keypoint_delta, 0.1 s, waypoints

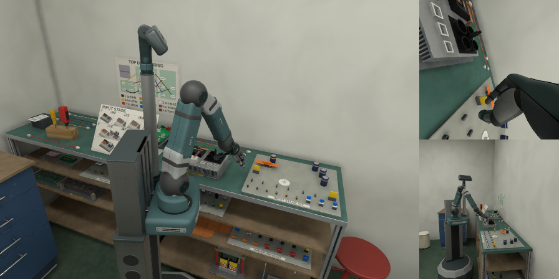R 207 749 1200, 50 87 -2, 16 -7 99, 8, tips 15 30 124, 15 63 125, 7 43 74. Base. Camera 867, 2 45 89, 100 -4 0

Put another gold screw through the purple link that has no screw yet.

R530512483500499496502499487t500500500i500500500m500500500 B500500500
